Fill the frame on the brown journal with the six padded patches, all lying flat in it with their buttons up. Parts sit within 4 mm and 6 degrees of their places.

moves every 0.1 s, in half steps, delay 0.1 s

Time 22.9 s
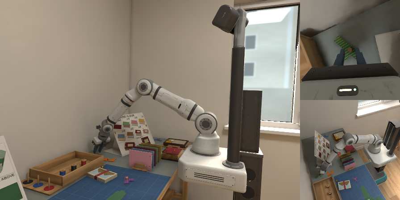C503 R408607586463587533566500575031e493492545

R492512506
R497506503
hold
hold
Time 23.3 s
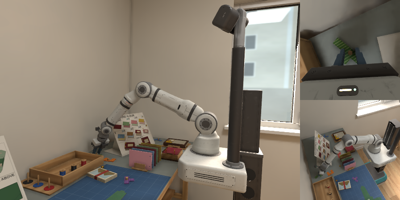C503 R407609587463587533566500575031e492494545

hold
R500498500500500500469
hold
hold
R500500500
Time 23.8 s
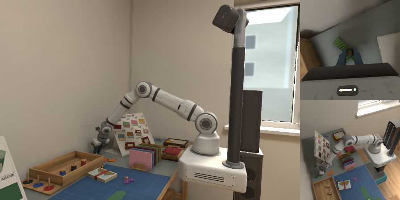C503 R407609587463587533566500575013e492494545

hold
hold
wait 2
R500482500
R503462497
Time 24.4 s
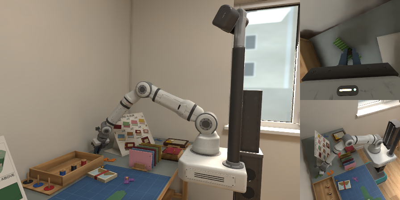C503 R407608587463587533566500575012e492493545

R514442489
R530434479
R549436464
R568442452500502500500
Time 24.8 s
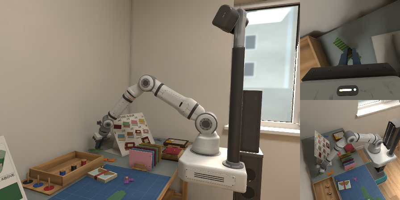C503 R413595582463587533566500575012e499480542

R576450443500504500500
R582458440500506500500
R587462446499508499500
R593462451499510499500
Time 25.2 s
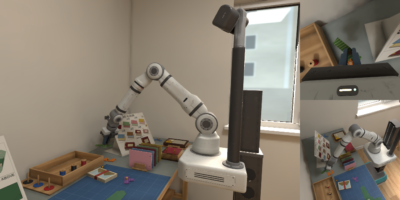C503 R430585570463586535569500572012e510464534

R596462460499514499500
R599464468499518499500
R602464480501520499500
R605462491501522499500
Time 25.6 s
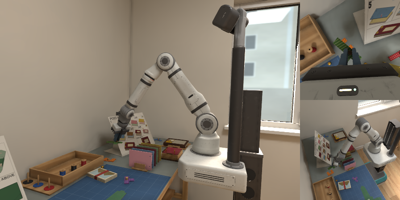C503 R452576563468586539577500563012e525452528

R605462505499526499500
R603466521499532499500
R599470536500536500500
R595472549501538499500
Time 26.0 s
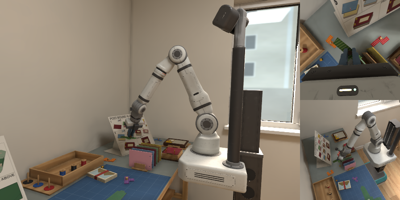C503 R474569567477586545589501545012e541444526

R587478558500538497500
R578482563499538499500
R571486568500540500500
R565490568501540499500
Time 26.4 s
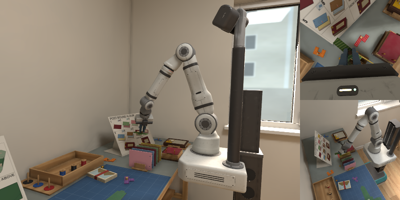C503 R491565580490587549598501518012e549441528

R561492569501538499500
R560494573501538499500
R560498576500538500500
R558500575500538500500
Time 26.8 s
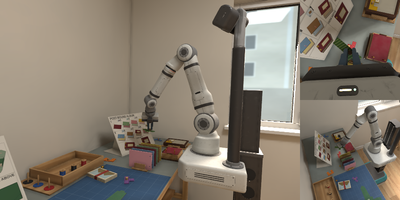C503 R504564596505587549599500489012e551441533

R557502576501538499500
R558506578501538499500
R560510582500538500500
R560512582500538500500
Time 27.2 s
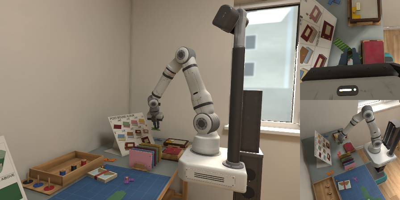C503 R517565613519587546592500462012e549444543

R563514582501538499500
R567518580501538499500
R570522577503538500500
R572526575501536499500
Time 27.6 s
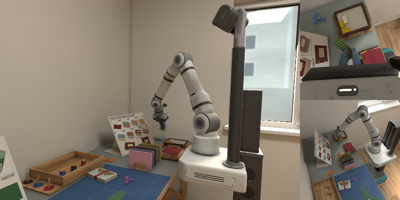C503 R531569630531587539577500437012e549449556

R575530572500534500500
R580534568500534500500
R585540556501534499500
R588544545501532499500
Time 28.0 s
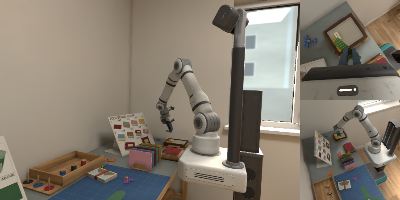C503 R549577644541587529558500419012e552457571

R591548531501528499500
R589552518500524500500
R578552510501520501500
R559550505500514500500
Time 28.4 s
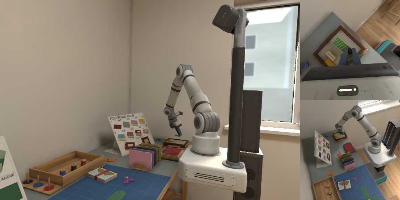C503 R567588649545587521542500409012e558464582

R534546503500508500500
R513540501
R503530500
R500518500
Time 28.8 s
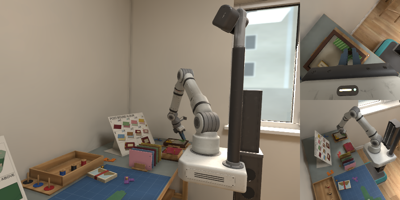C503 R572596650546587519539500408012e559469587

hold
hold
R499500499
hold
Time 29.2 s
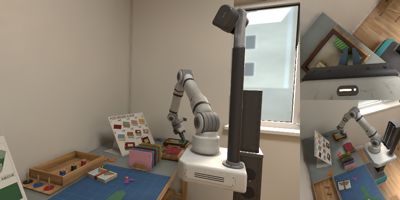C503 R572597650546587519539500408012e559470588

R500500500
R501502501
R501504501500502500500
R500506500
R500508500
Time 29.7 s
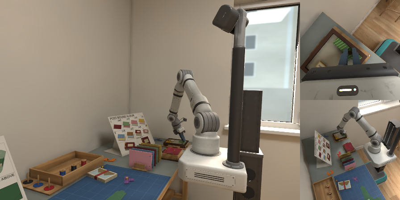C503 R572598650546587519538500407012e558471588

R500510500
R500508500
R500506500
R501504499
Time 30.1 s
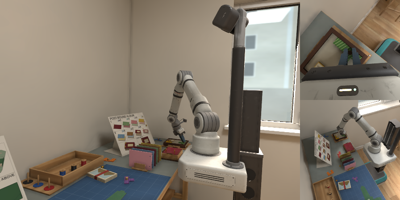C503 R572600650546587519538500407012e558472589

R501504499
R500504500
R500502500
hold
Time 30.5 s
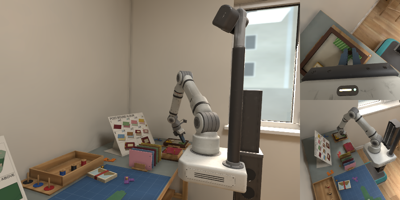C503 R572601650546587519538500407012e558472590

hold
R500500500500500500510
hold
hold
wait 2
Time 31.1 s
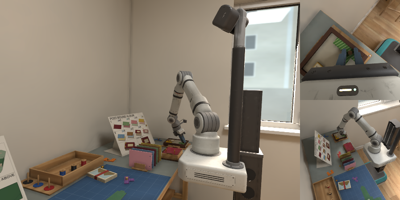C503 R572601650546587519538500407022e558472590

R500500500
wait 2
R500482500
R497464497
R480452486500494500500
R460452472500490500503
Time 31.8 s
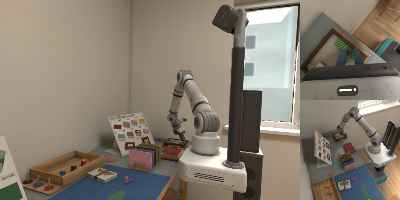C503 R571596649546587519538500408022e558468586

R438464458499484501500
R422476445497480503506
R413488440497476506500
R411494440496474507503
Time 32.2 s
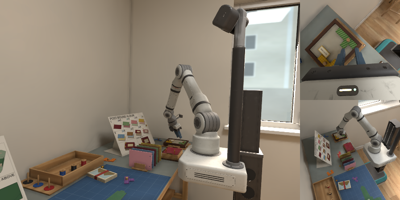C503 R557589639542588524550500414028e552460575

R411498440494474506500
R411500440494474506500
R411500440494472506500
R412502438494472506500
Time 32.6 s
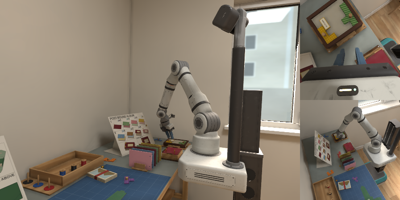C503 R537588626533590529567500425031e544457566

R412504438494472506500
R411506440494470506500
R409508438493470507500
R412508441493472504500
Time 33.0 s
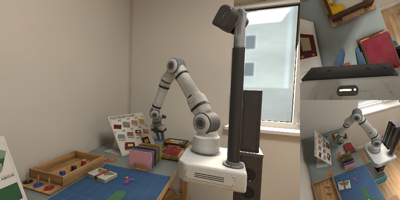C503 R518589613523592532581500442031e536456558

R422506448494474503500
R435506455497478503500
R450506465497484503500
R462506473499488501500
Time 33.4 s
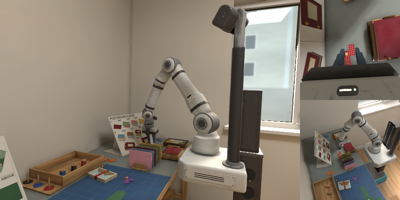C503 R502591602515594532591500458031e530456553

R473504482499492501500
R482502487499494501500
R491500494
hold
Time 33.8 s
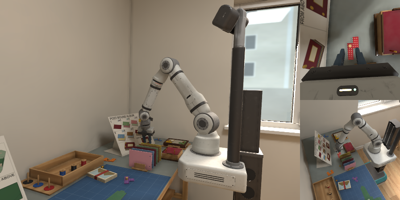C503 R497592598513594532593500463031e528457551

hold
R501516504
R503536508
R506556514
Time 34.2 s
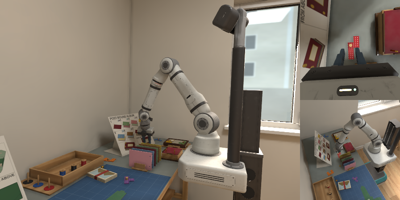C503 R497594599512594532593500463031e526459553

R507564516
R509556514
R504542510
R503526506
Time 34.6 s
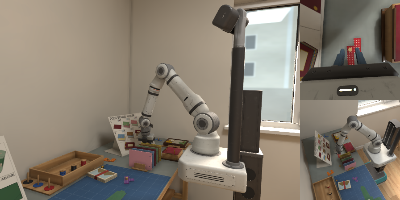C503 R498606602513594532593500463031e521467560

R503516503
hold
hold
hold
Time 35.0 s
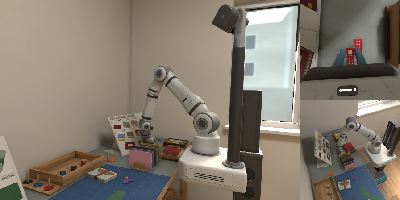C503 R499609602512594532593500463031e520469561

R500500500500500500469
hold
hold
hold
hold
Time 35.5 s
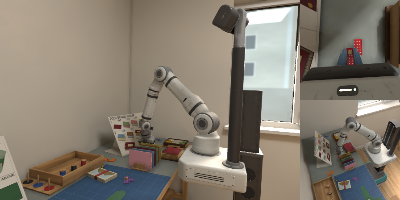C503 R499609602512594532593500463013e520469561

hold
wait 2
R500480500
R503460503
R513442507500496500500
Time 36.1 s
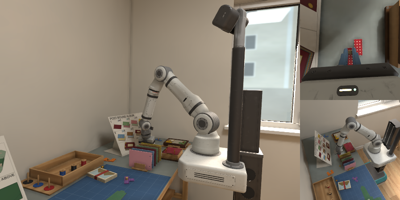C503 R498607602512594532593500463012e522466560

R524436513500490500500
R538442521501480499500
R550454527501470499500
R551468528501464499500
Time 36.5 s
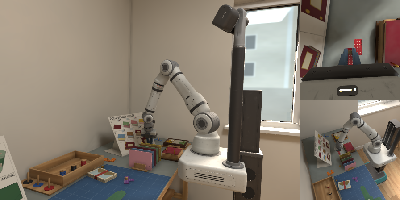C503 R505594606509594534596500474012e534456557

R547478527501462499500
R544484524501462499500
R544488524503464500500
R545490525501464501500
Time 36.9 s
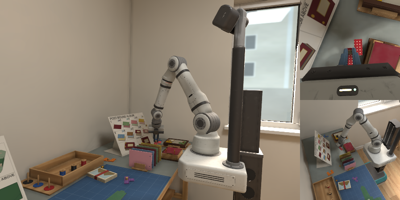C503 R515590612500593536600500502012e544452558

R545492525500464500500
R545492525501464499500
R544492527503464500500
R541494530501464501500
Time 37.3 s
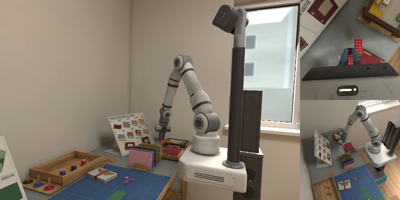C503 R525588617490593535596500529012e553450561

R537496534500466500500
R534496537500466500500
R533494535499464499500
R534496537499462499500
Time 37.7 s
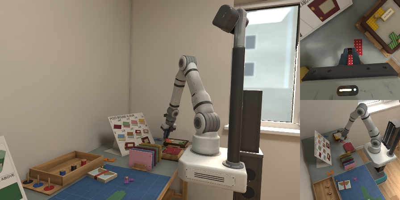C503 R533587624480593531585500553012e561451565

R533496538500462497500
R527496541500464497500
R524496541499464499500
R524498541499462499500
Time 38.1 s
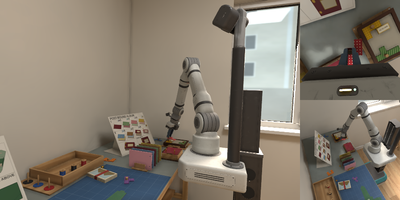C503 R539586633474594524566500575012e566454571

R523500542499462499500
R526506548500464500500
R530512552500466500500
R530524552501474499500
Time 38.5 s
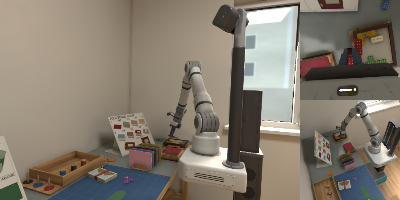C503 R545587643469594515543500590012e571460579

R527536547501484499500
R516542530
R506538511
R500528500
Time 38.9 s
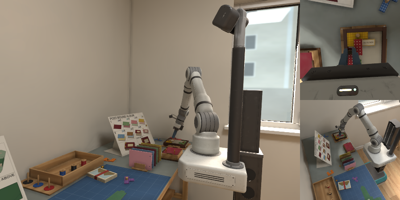C503 R549595651468594511533500594012e573467587

R499518499500500500500
R500508500
hold
hold
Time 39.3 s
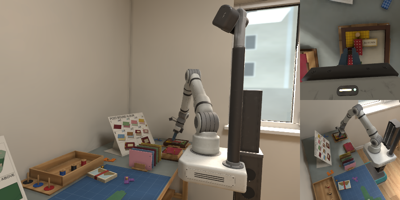C503 R549598651468594512533500594012e572469589

R500500500
hold
R500502500
R499504501
R499506501
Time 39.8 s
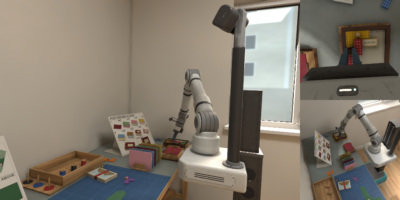C503 R549599651468594512533500594012e572469589

R500508500
R500508500
R500508500
R500506500
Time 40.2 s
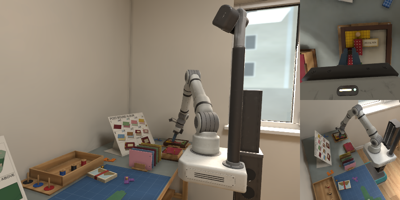C503 R549601651468594512533500594012e572470590

hold
R500502500
R500504500
hold
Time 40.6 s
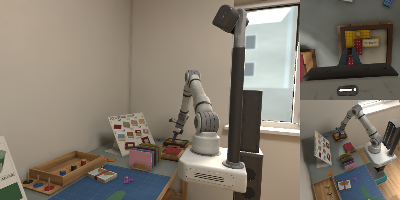C503 R549601651468594512533500594012e572471591

R500502500500498500500
hold
hold
hold
R500500500500500500510
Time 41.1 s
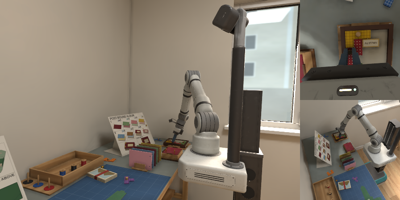C503 R549601651468594511533500595012e572471591

hold
hold
hold
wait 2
R501482499
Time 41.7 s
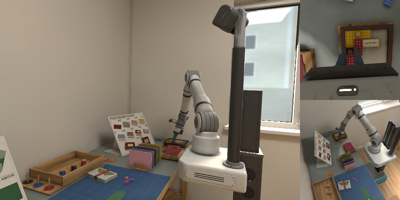C503 R549602651468594511533500595022e572471591

R499462496
R487446485500498500500
R473442470500492500503
R455446452500486500500
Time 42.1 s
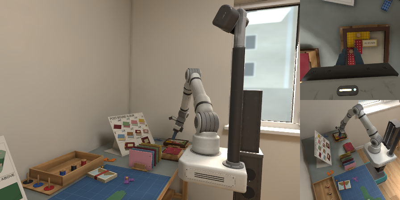C503 R547593649467594511531500595022e571464584

R442454434501480501506
R433462425500476503500
R432470421500474503503
R430476420500472503500
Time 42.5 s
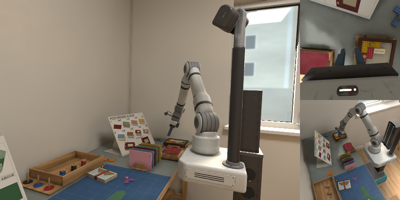C503 R534584634465594506516499599031e565455573

R432478418499470504500
R435480415499468504500
R436482414499466504500
R436484411499466504500
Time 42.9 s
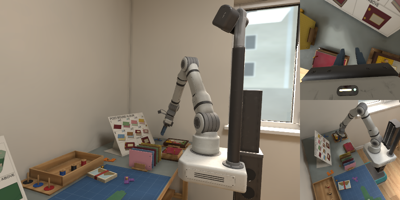C503 R520579616463593498493499600031e560450563

R437486413499466504500
R439486411497464506500
R442488408497464506500
R444490408499464504500
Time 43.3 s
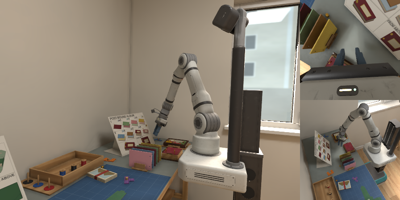C503 R506576597462591487467500594031e555447555

R446492410497464503500
R449494410497464503500
R452494410496462504500
R456496408496462504500
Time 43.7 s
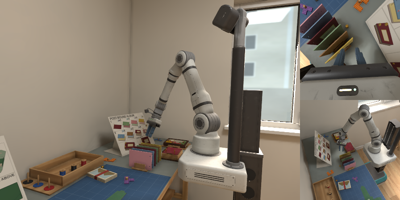C503 R495575577465591476443500582031e549446548

R459498408497464503500
R460500410497464503500
R461500408497464503500
R464502408494464503500
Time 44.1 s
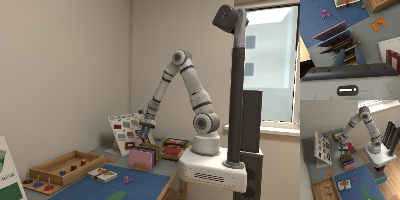C503 R486574557472589465422500563031e543446542

R468504407494464503500
R471506407496464501500
R473506405497464503500
R476510403497464503500
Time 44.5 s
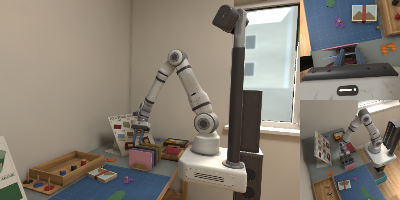C503 R479575536482588456408500539031e536448536

R478516400496464501500
R481524400497466500500
R483530404497470500500
R484540422497476500500
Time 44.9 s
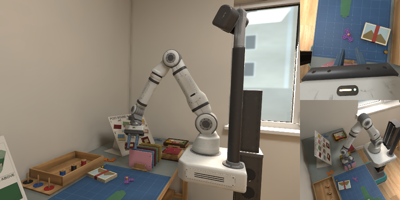C503 R475580514493587452401500514031e526451528

R490548445497484500500
R494548472499490501500
R499542490
R501532499
